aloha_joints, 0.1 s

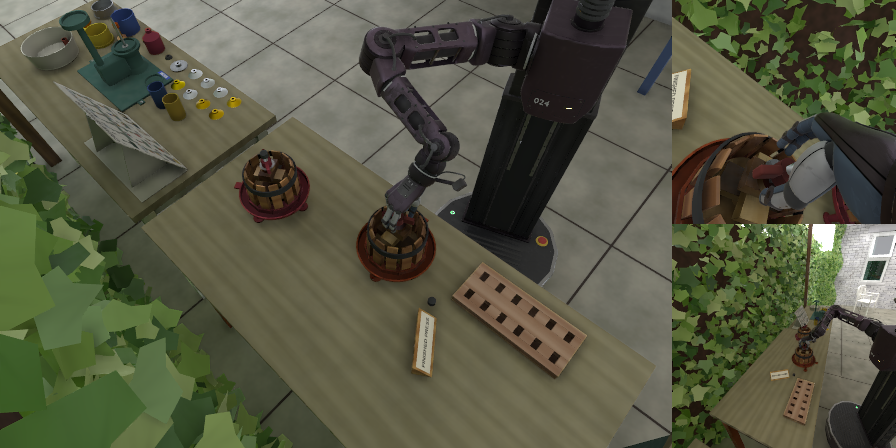R joints 107 54 -119 117 50 -76 101, 516 -244 197, 5 -3 -100, 86 -50 6, 48, tips 11 9 105, 21 69 106, 6 69 106, -9 35 48, -18 35 44. Torso joints 671. Base. Camera 1086 -84 1082, -47 -28 -83, -42 90 -7
[1.868, 0.951, -2.077, 2.039, 0.876, -1.334, 1.768, 0.59, 0.011, 0.009, 0.105, 0.021, 0.069, 0.106, 0.006, 0.069, 0.106, -0.009, 0.035, 0.048, -0.018, 0.035, 0.044, 0.671, 0.000, 0.000, 0.000]

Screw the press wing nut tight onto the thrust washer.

[1.864, 0.886, -2.087, 1.954, 0.863, -1.302, 1.774, 1.00, 0.012, -0.011, 0.103, 0.020, 0.090, 0.104, 0.006, 0.091, 0.105, -0.009, 0.035, 0.051, -0.017, 0.033, 0.048, 0.671, 0.000, 0.000, 0.000]
